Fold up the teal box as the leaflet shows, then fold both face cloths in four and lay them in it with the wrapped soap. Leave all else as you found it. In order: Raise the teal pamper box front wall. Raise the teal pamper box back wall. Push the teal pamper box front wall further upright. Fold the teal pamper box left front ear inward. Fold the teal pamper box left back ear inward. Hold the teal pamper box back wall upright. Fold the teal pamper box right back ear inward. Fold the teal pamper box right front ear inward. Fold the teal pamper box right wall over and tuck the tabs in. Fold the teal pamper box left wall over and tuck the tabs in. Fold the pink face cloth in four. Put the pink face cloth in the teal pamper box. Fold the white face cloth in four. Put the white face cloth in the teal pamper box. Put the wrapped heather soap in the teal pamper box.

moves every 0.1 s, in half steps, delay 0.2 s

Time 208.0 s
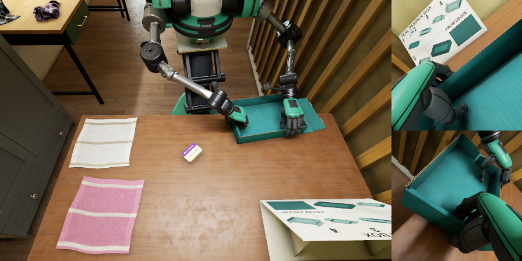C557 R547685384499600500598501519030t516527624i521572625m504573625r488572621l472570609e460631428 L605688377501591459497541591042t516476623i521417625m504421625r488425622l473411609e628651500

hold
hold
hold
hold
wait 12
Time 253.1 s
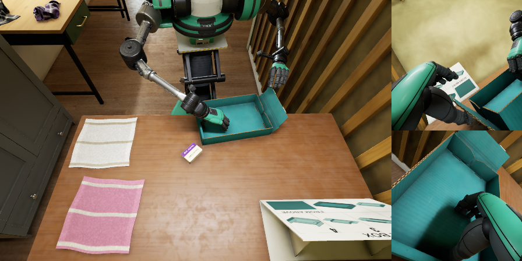C557 R525689383503600499599497515076t514499622i521590625m504589625r487590621l473592608e438630431 L591664420473558423519581555069t515489627i521408628m504401626r488401621l472401605e623647551

L536518514509516495500t499532498i501491497m500505499r500509500l500507503
L539514511509516495500t499528499i501495497m500504499r500508500l500507503
Rm501504503 L540508506510514497500t500507499i500501498
L540504502508514498500t500497500i500497499m500505500r500505500l500506501
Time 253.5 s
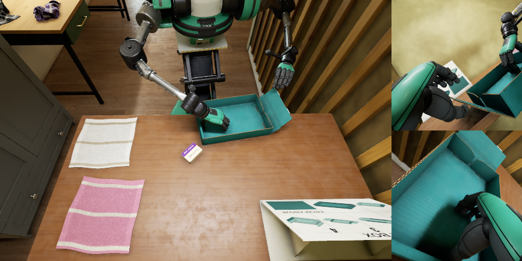C557 R525689383503600499599498515076t514499622i521590625m504590625r487590621l473592608e438630430 L598668424467563430527577557059t515487625i521412627m504413625r488412621l472409608e628637551

Ri500499501 L542502499507512496500t500494500i500500499m500504500
L541502497507512496500t500494500i500505500m500505500r500505500l500504500e514482483
L539502496507512496500t500494500i500506500m500504500r500505500l500503500e511490482
Ri500500499 L531504492507512496500t500495500i500506500m500505500r500505500l500504500e510498478
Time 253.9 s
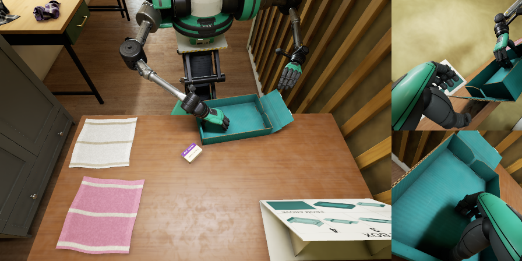C557 R525689383503600499599497515076t514499622i521590625m504590625r487590621l473592608e438630431 L606669426462568437535574558064t515493624i521411625m504417625r488416621l473415610e632630548

L524508488505510496500t500495500i500505500m500505500r500505500e511494475
Rt499494498 L514512485505506496500t500496500i500505500m500505500r500505500l500503500
L507514483503506497500t500496500i500505500m500505500r500505500l500503500
L503516482504504499500t500496500i500505500m500505500r500505500l500503500
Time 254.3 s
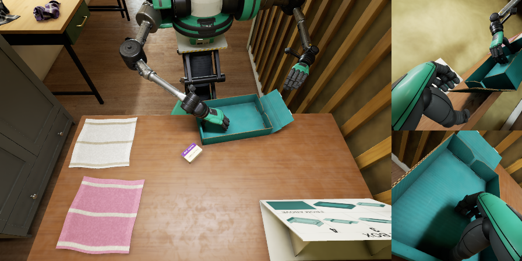C557 R525689383503600499599497515075t514499622i521589625m504590625r487590621l473592608e438630431 L612670426459571443541570558050t515486624i521419625m504422625r488422621l473419610e634629543

L501514483504504499500t500496500i500505500m500504500r500504500l500503500
L501514483503504497500t500496500i500505500m500505500r500505500l500503500
L501512485t500496500i500504500m500503500r500503500l500503500
Rt499494499 L502512487501502497500t500496500i500504500m500504500r500504500l500504500
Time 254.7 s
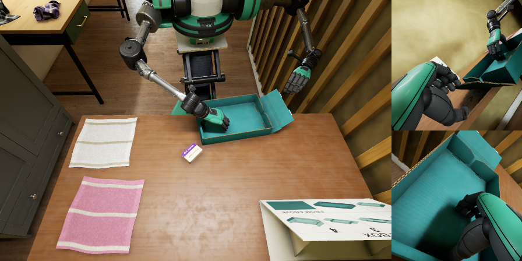C557 R525689383503600499599497516075t514500621i521589625m504589625r487590621l473592608e438630431 L614673423458573446544568559039t515481624i521425625m504428625r488428621l473423610e637627538

L500510487502502499500t500496500i500504500l500504500
L501508489502502499500t500496500i500504500l500504500
L499504492502502499500t499500500i500499500l500504500
Lt500490498i500505499m500503499
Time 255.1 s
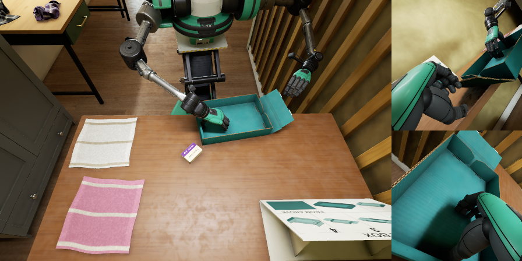C557 R525689383503600499599497516075t514499622i521589625m504589625r487590621l473592608e438630431 L614675421458574448546567558030t515477624i521431625m504433625r488432621l473427610e638624533

Rt500494499 Lt500499500i500501500m500499500
Lt501493498i500504499m500502499
L501500497t500503501i500499501m500499501
Le496516508
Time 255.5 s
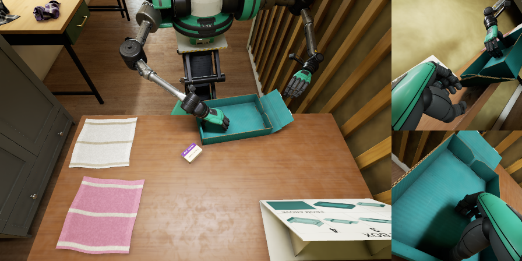C557 R525689383503600499599497516075t515499622i521589625m504590625r487590621l473592608e438630431 L614676420458575449547566558021t515470623i521435625m504435625r488433621l473431610e639623532

Le492532513
Lm500499500e486548517
Le483552518
Le480554517
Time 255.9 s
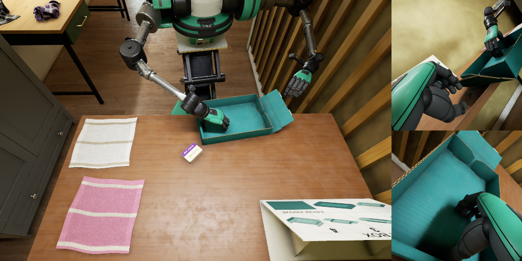C557 R525689383503600499599497516075t515499622i521589625m504589625r487590621l473592608e438630430 L614676420458575449547566558024t515473624i521433626m504434626r488433621l473431610e638626533

L499500498500500500500e477556514
Le476554510
hold
Rm500504502
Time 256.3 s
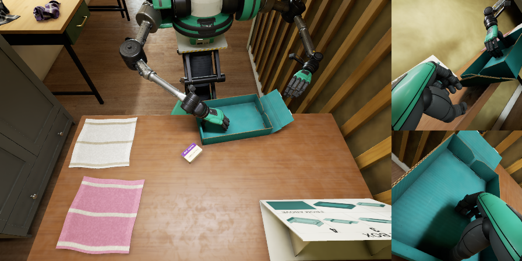C557 R525689383503600499599497516075t515499622i521589625m504590625r487590621l473592608e438630431 L614676420458575449547566558025t515473624i521433626m504433625r488433621l473431610e634637536

hold
hold
L494504494
L489508491500502500500
L486510488500504500500
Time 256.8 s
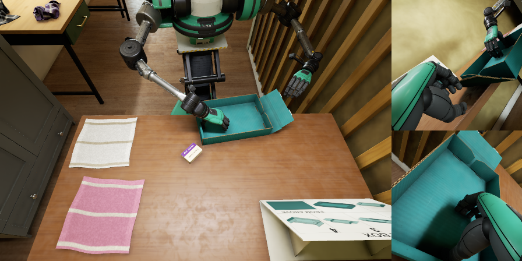C557 R525689383503600500599497516075t515499622i521589625m504590625r487590621l473592608e438630431 L614676420458575449547566558025t515473624i521433626m504433625r488433621l473431610e632641536

L486510488500504500500
L483510486500504500500
L483510486500504500500
Rm501504501 L482508485498504501500
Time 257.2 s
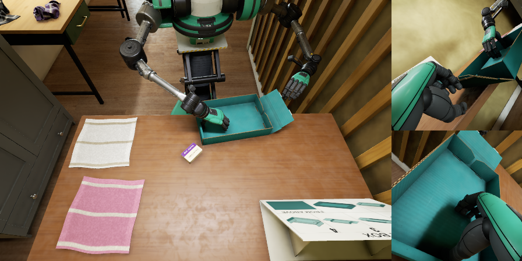C557 R525689383503600500599497516075t515499622i521589625m504590625r487590621l473592608e438630431 L611677418457575450548566557025t515473624i521433626m504433625r488433621l473431610e633642534

Rt501494498 L481508485498506501500
L479504481500510500500
Rm501504502 L481496479499514498500
Ri500500501 L482488476499518498500i500499499
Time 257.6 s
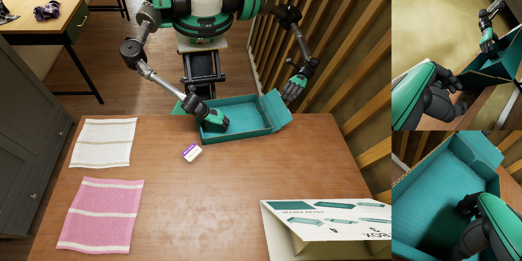C557 R525689383503600500599497516075t515499622i521589625m504589624r487590621l473592608e438630431 L607679416454574451550567554025t515473624i521434626m504433625r488433621l473431610e633643531

L481484474500522500500
Rm501505503 L478482471500526500500
L478482469500526500500
L477484467500528500500
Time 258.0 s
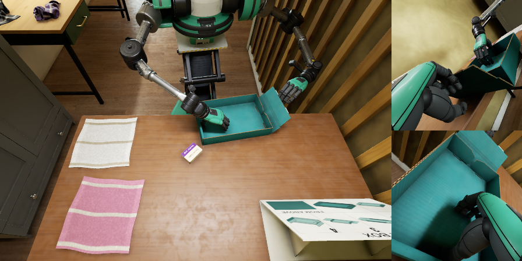C557 R525689383503600500599497516074t515500621i521589626m504589625r487590621l473592608e438630431 L604677412448574457558567547025t515473624i521434625m504433625r488433621l473431610e633644523

Rt500493499 L476486466502530499500i501499501
L474488464502530499500
L474488464501530497500i500500501
L473492467501528497500
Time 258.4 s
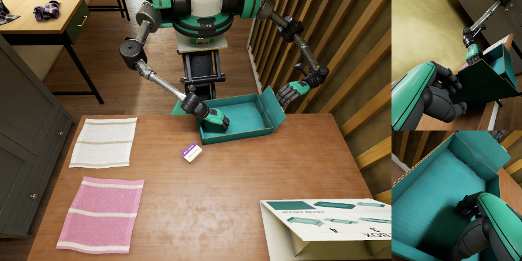C557 R525689383503600500599497516074t515500621i521589626m504589625r487590621l473592608e438630431 L599674407442574467565567536025t515473624i521433625m504433625r488433621l473431610e631648509

Ri499501499 L473492467501526496500
L470496472501524496500
L469496474501520496500
L469500481502514493500
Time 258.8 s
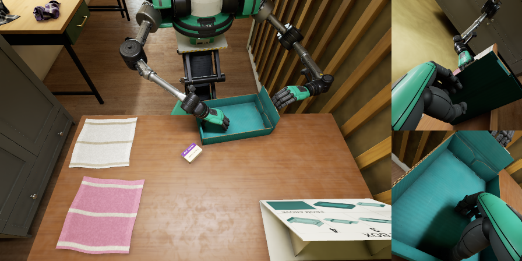C557 R525689383503600500599497516075t515499622i521589625m504589625r487590621l473592608e438630431 L593672400437576481573565521025t515473624i521433626m504434625r488433621l473431610e626649493

Ri501500500 L470502484502508493500
L472506490501502491500
L474510491503500489500i500498500
L477512493504498486500
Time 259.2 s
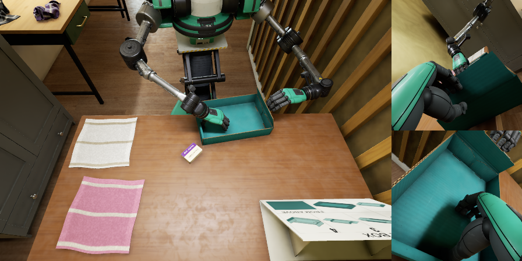C557 R525689383503600499599497516075t515499622i521590625m504589625r487590621l473592608e438630431 L588671397439578488577562515024t515473624i521435625m504434625r488433621l473431610e622648484

L479514494503498484500i500496500
L483516493503498484500
L486516494503500484500i500495501
L487516494503500484500
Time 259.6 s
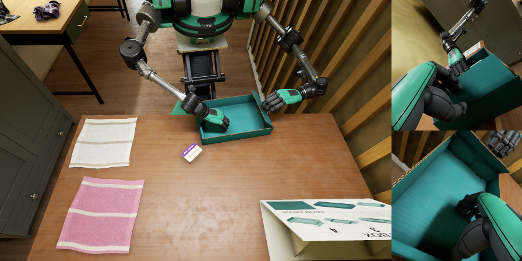C557 R525689383503600499599497516075t515499622i521590625m504589625r487590621l473592608e438630431 L584673397447584489582554517024t515473624i521436624m504434625r488433621l473431610e623647484

L490514495504500486500
Li500496501
L495508497m499499501
L497508499499498498500i500497501
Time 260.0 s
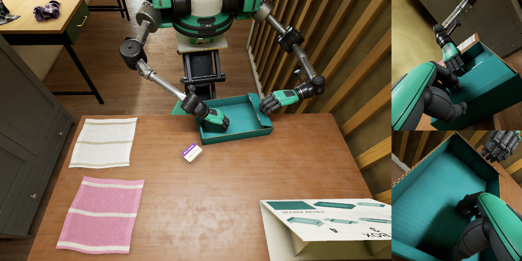C557 R525689383503600499599497516075t515499622i521590625m504589625r487590621l473592608e438630431 L583675396455589491587546517025t515473624i521433625m504433625r488433621l473431610e623646483

Li500498501
Rm500505502
hold
Li500500501
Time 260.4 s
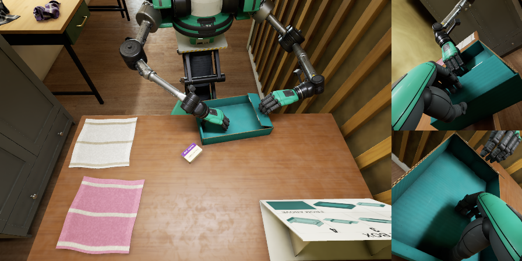C557 R525689383503600499599497516075t515499622i521590625m504589625r487590621l473592608e438630431 L583675396456589490587545518026t515473624i521431626m504433625r488433621l473431610e623646484

L497508497501500497500i500501500
L497508497504500492500m500499500
L497508497505502488500t500499500m501499500
L495510497505502484500
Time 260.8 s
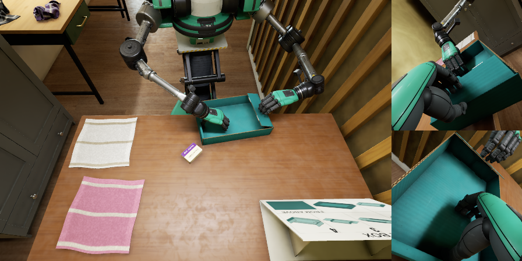C557 R525689383503600499599497516075t515499622i521590625m504589625r487590621l473592608e438630431 L583675396456590491588545517026t515473624i521432626m503433626r488433621l473431610e623646484

L493512498505502482500i500502499m501500500
Rt501494499 L493516498505500482500i500503499
L493518498503500482500
L495520497503500484500
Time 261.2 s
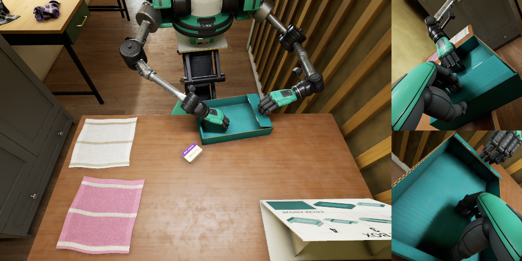C557 R525689383503600499599497516075t515499622i521590625m504589625r487590621l473592608e438630431 L582676396466594494592534517026t515473624i521432626m504432625r488433621l473431610e623644482

Rm501505502 L493520498505500484500t500500501i500502500m500501501
L493522498505500484500
L493520498505500482500t500496499i500502499m500502499r500504500l500504500
L495514497505500482500t501490497i500503499m500502499
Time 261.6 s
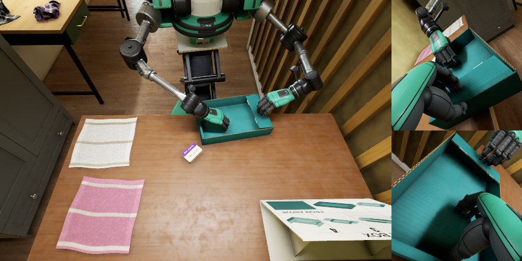C557 R525689383503600499599497516076t515499622i521590625m504590625r487590621l473592608e438630431 L582677396477597496596523518027t515475625i521434625m504432626r488433621l473431610e624642481

L495510497505500482500t501489497r500504500
L493510498503500484500i500503500m500503500r500503500l500503500
L493510498503500484500t501487497i500505499m500504499
Rm501505503 L493512498503500484500
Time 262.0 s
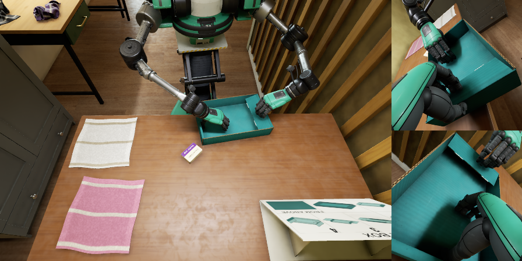C557 R525689383503600499599497516076t515499622i521590625m504590625r487590621l473592608e438630431 L582679396489599498598511518025t515474624i521435625m504432625r488437621l473435610e623640479

L493514498t501489498i500504499
L496518499502500499500t501491499i500502500m500502500
L497522499500500506500t501493499i500501500m500501500
L500528500499500509500t501494499i500499500
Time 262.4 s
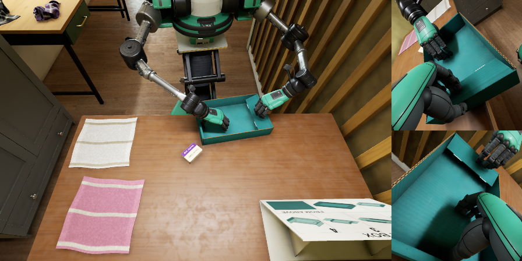C557 R525689383503600499599497516076t515499622i521590625m504590625r487590621l473592608e438630431 L582679396497600499598503519024t515474624i521436625m504434625r488439621l473437610e623639478

L500528500499500511500t501495499m500499500
L500528500501500508500t500496499
Rm501505502 L497526499m500499501r500499500
L497526499503500497500
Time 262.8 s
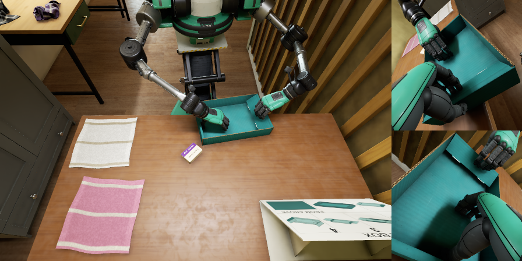C557 R525688383503600499599497516075t515499622i521590625m504590626r487590621l473592608e438630431 L582681396491600498598509518025t515475625i521436625m504434624r488438621l473437610e623641479

L497526499505500494500
L497524499504500492500t501494499m500501500
L497524499503500491500t501493499i500501500
L497520499i500502500
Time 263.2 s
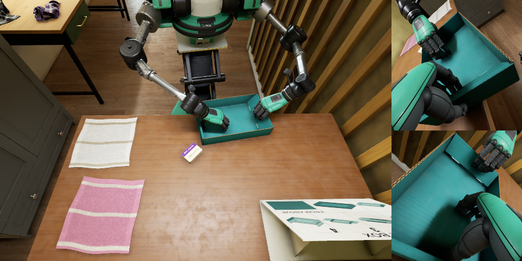C557 R525689383503600499599497516075t515499622i521590625m504590626r487590621l473592608e438630431 L581684396493600499598507518027t514476625i521435625m504433625r488437621l473437610e623641479

Rm500505501 L497516499503500495500t501492499
hold
Lt501494499i500501500r500499500
hold
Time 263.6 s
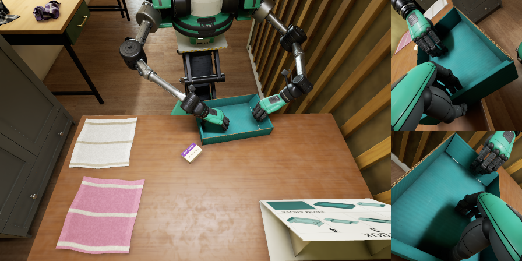C557 R525689383503600499599497516076t515499622i521590625m504590625r487590621l473592608e438630431 L582686396497600500598503518026t515475625i521435625m504434625r488437621l473437610e622641478

Lt500495499
Lt500496499i499500500
Rt502494498
L498514501501500496500
Rm501504503 L498516501501498491500i500501500
L498518501t501492499i501503500
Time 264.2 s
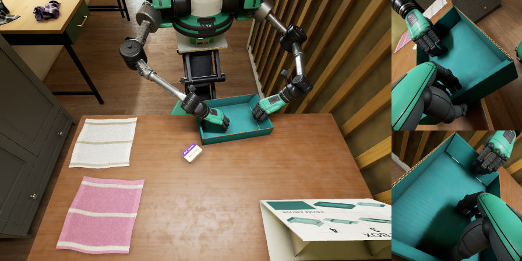C557 R525689383503600499599497516075t515499622i521590625m504590625r487590621l473592608e439630431 L581686396498600500598502518026t515476624i520434625m504434625r488436621l473437610e622641478

L499518498t501491498i501504499m500501499
Rt501493499 L500516500502500499500
Lt502487498i500505499m500502500r500501500
L500508500t503474492i499511497m500505498r500502499
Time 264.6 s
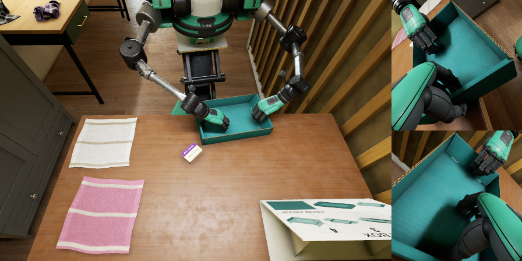C557 R525689383503600499599497516075t516500621i521590625m504589625r487590621l473592608e438630431 L581688396502600500598498519025t514475624i521435625m504434625r488436621l473437610e622641478

L502508499t503473491i499512496m500506498r500503499
L502508499t503472491i499513496m500506498
L504506499t504473491
Rm500505503 L504506501t504472490i500514495m500507498
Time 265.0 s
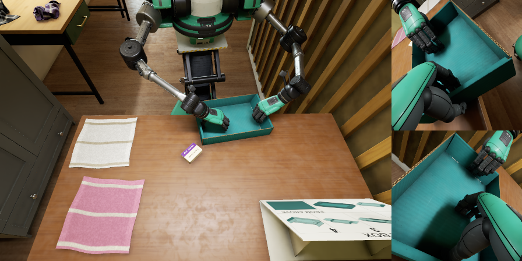C557 R525689383503600499599497516075t515499622i521590625m504589625r487590621l473592608e438630431 L582688396502600501598498518021t514472624i521436625m504435624r488436621l473437610e622641478

Lt504472489i500515495r500503499
L502506499
Rm500506502 Lt504471488i499516494m500508497
hold
Lt504469487i499518493m501509496r501504499
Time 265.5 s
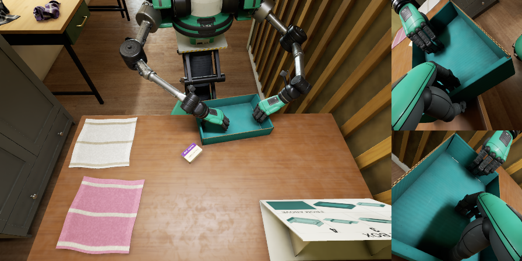C557 R525689383504600500599497516075t516499622i521590625m504589626r487590621l473592608e438630431 L583688396502600501598498518019t515470624i521436625m504435625r487436621l473437610e622641478

hold
Lt504467486i499519493
hold
Lt505466484m500510496r500504499
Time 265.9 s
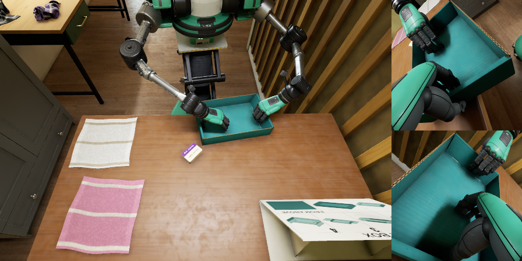C557 R525689383503600500599497516075t515499622i521590625m504589625r487590621l473592608e438630431 L583688396502600501598498518019t515470624i521437625m504436624r488437621l473437610e622641478

Lt505465484i499520492
L502504499499500503500t505464483r500505499
L504504499499500509500t505463483i500521492m500511496
L506502498498500513500t506463482
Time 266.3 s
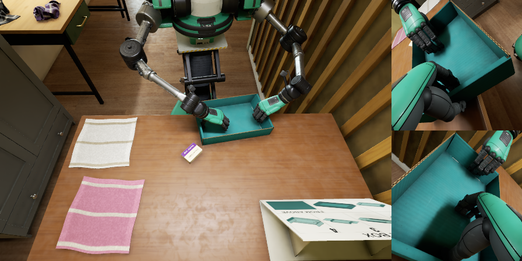C557 R525689383503600500599497516075t515499622i521590625m504589625r487590621l473592608e438630431 L583688396502600501598498518018t514470624i520437625m504436624r488437621l473437610e622641478

L506500498498498513500t506462481i500522491r501506498
L504500499498498513500
L502498499498500513500t505466483i498521491m501509496r500506498
L499496498497500511500t505466483i498521491m501511496l499501500
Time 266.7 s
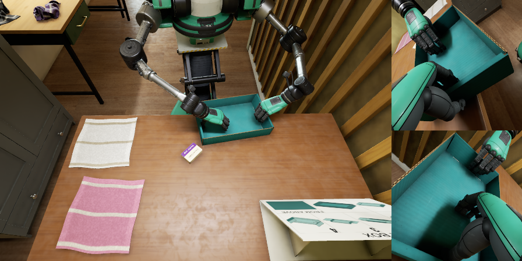C557 R525689383503600500599497516075t516499622i521590625m504589625r487590621l473592608e438630431 L584688397495600499598505518012t515466623i522439624m504438624r488438621l473437610e623642479

Rt500495499m500507502 Li498520491r500505499l499504500
Rm500508502 Li499521491m500510496l500505500
Lr501505498
Rt499496499 Lt503468483i492519491m500508496r501505498
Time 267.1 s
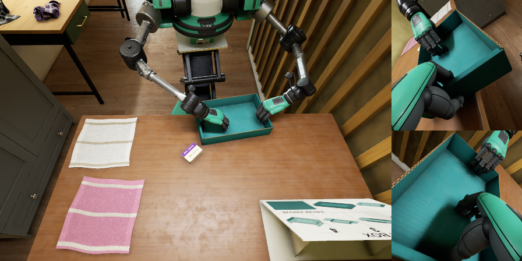C557 R524689383503600500599497516076t516497621i521590625m504588625r487590621l473592608e438630431 L584689397488599498598512518003t516461622i524443624m505442623r487441620l472438610e623643481

Li496520490l501502499
Rm500509502
hold
L499496496500500500500
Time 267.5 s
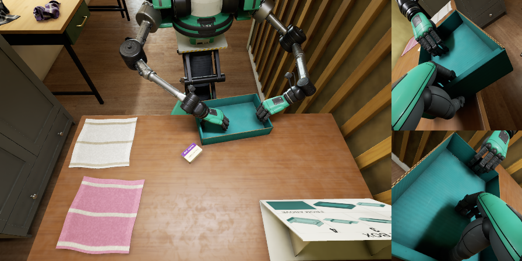C557 R524689383503600500599497516076t516498621i521590625m504588625r487590621l473592608e438630431 L584689397488599498598512518003t516462622i525444624m505443623r488442620l472441610e623643481

Lt504469484i500519491l501502499
Lt503473487i501517492m500506497r500504499
L497496497t502481493i498511495m500504498r500503499l501501500
Rm499509502 Lt499494498i494503499m500501500r500501500l499500500
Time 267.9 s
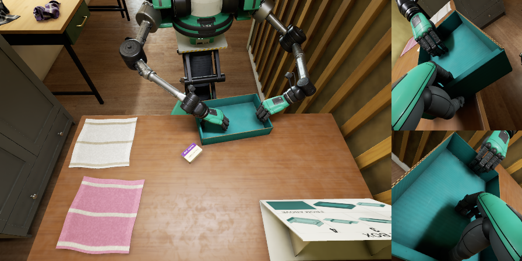C557 R524689383503600500599497516076t516498621i521590625m504589625r487590621l473592608e438630431 L584689397488599498598512518003t516462622i522444624m505443623r488443620l472441609e623643480

Rt499495499m499510502 L499496496t499499499i496500500m500499500r500499500l499499500
L499496496t499500499i499499500m500498500r500498500l500498500
L499496496502500499500t499498499i499500500m500499500r500499500l500499500
L499492498501500497500t499498499i499499500m500499500r500499500l500499500
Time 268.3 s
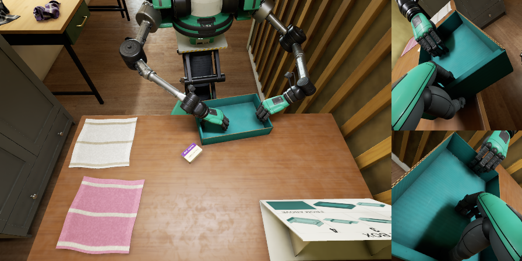C557 R524689383503600500599497516076t515498621i521590625m504589625r487590621l473592608e438630431 L584688397488599498598512518006t516464623i520443624m505443624r488443621l472441609e623643480

L499484498503500495500t500502499i499496500m500496500r500496500l500496500
L499466498502500493500t500507500i500492500m500494501r500493500l500491500
Rm499511502 L499450496501500491500t500507501i501494500l500493500
L499444498501500491500t500506502i501495501m500496501r500495501l500494500
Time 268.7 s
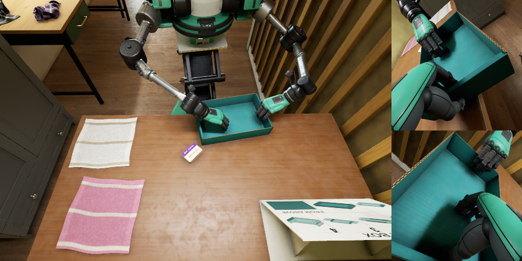C557 R524689383503600500599497516077t515498622i521590625m504589625r487590621l473592608e438630431 L584687397489599498598511518009t515466623i519442624m505441624r488441621l472440609e623642480

L501450497501500491500i501498501m499497501
L510462499503500491500i501498501
L516474499503500491500
L521494500m500499500
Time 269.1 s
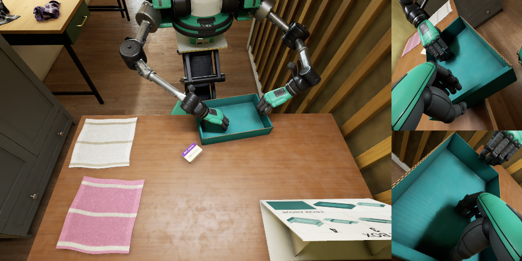C557 R524689383503600500599497516076t515498622i521590625m504589625r487590621l473592608e438630431 L584675397496600499598504518024t515473624i520434625m504434625r488433621l473431609e624638479

L519506500
L513510500r500499500
Rm500512502
hold
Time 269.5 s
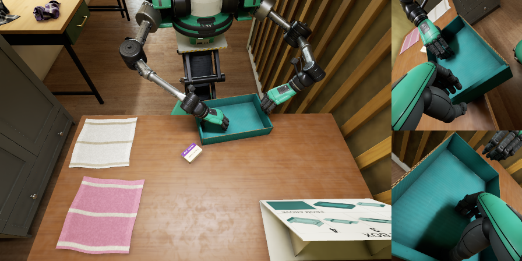C557 R524689383503600500599497516076t515498622i521590625m504589625r487590621l473592608e438630431 L587672397500600500598500518026t515474624i521433626m504433625r488433622l473430609e625636479

hold
L501502496
hold
L501508497
L503518497
L505522496
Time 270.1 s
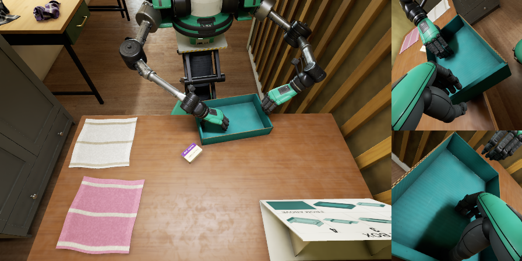C557 R524689383503600500599497516076t515498622i521590625m504589625r487590621l473592608e438630431 L588673397500600500598500518026t515474624i521433626m504433625r488432622l473430609e625636479

L503520495
Rm500513502 L503518497
L503522497
L503524497
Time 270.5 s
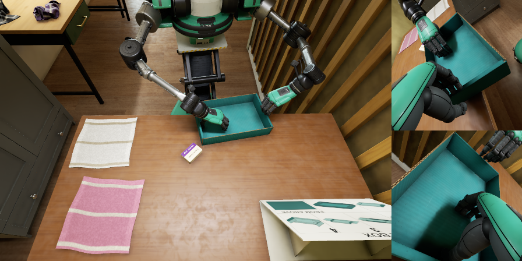C557 R524689383503600499599497516076t515498622i521590625m504589625r487590621l473592608e438630431 L588675397499600500598501518025t515474624i521434625m504433625r488432622l473430609e625637479

L503526497i500498500
L503526497
L505528496i500497501
Lm500499501
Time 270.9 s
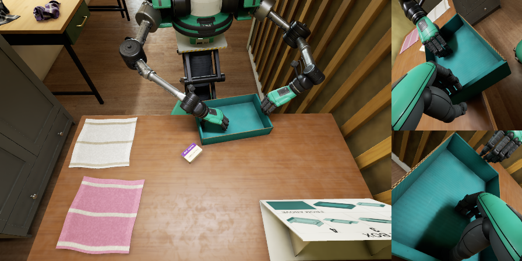C557 R524689383503600499599497516076t514499622i521590625m504590625r487590621l473592608e438630431 L588676397498600500598502518025t515474624i521434624m504433625r488432622l473430609e625637479

L506528498
Li500496502
Lm500499502
Lm500498502
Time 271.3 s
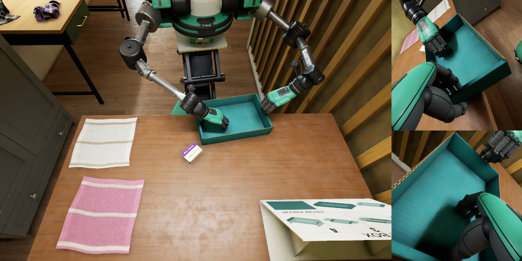C557 R524689383503600499599497516076t514499622i521590625m504590625r487590621l473592608e438630431 L588676397498600499598502518025t515474624i521434624m504433624r488432622l473430609e625637479

Li500495502
hold
R498522501 L503524497
R504504501504498505500 L502508499i500494502
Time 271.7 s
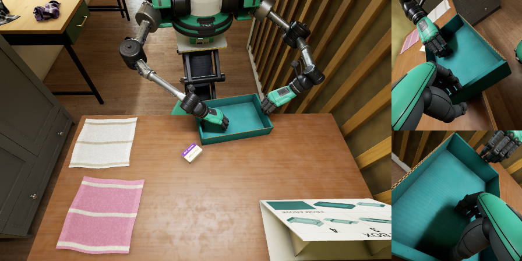C557 R524689383503600499599497516076t514499622i521590625m504590625r487590621l473592608e438630431 L588676397498600499598502518025t515474624i521434625m504433625r488432622l473430609e625637479

R511484501503498503500t501494498 L499492503
R513470500t501495499 L492488515503500495500
R508456499t501501501m500497499 L486488528i500502499
R503450503t500508504m500490499 L480494542i500504498m500501499
